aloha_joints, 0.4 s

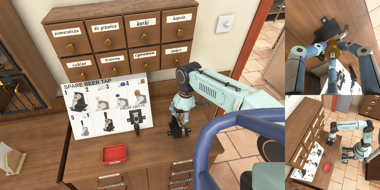R joints -6 6 83 -1 78 -100, 467 48 130, 0 1 -100, -28 96 1, 28, tips 0 -22 146, 19 12 146, -19 11 146. Torso joints 109. Base. Camera 65 345 746, 69 -20 -69, -33 -94 -6
[-0.111, 0.113, 1.451, -0.019, 1.365, -1.738, 0.20, 0.000, -0.022, 0.146, 0.019, 0.012, 0.146, -0.019, 0.011, 0.146, 0.109, 0.000, 0.000, 0.000]

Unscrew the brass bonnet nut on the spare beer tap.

[-0.112, 0.107, 1.457, -0.020, 1.361, -2.647, 0.09, 0.000, -0.002, 0.136, -0.006, -0.004, 0.131, 0.006, -0.003, 0.130, 0.109, 0.000, 0.000, 0.000]
